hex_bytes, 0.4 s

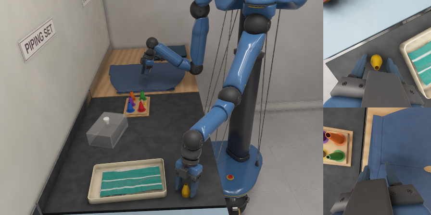R -164 776 1663, -31 95 2, -31 -12 94, 46. L 41 865 754, -15 97 -21, -81 0 59, 58. Base. Camera 1692, -3 53 85, 100 6 0

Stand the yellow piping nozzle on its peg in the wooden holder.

8008008008008008008247F080185F800800800B51800800800
